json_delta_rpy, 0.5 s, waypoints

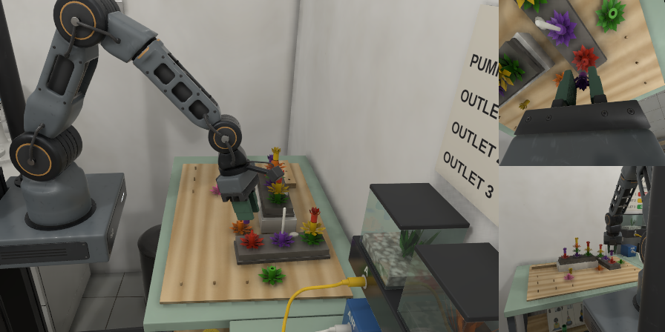R 499 -112 120, 26 -14 -95, -49 -87 0, 23. Base. Camera 386 -848 613, 14 88 -45, 99 -14 3

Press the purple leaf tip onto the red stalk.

{"arm": {"position": {"x": 0.9, "y": -6.7, "z": -1.8}, "rotation": {"roll": -0.1, "pitch": 0.2, "yaw": -0.3}, "grip": 0.00}}
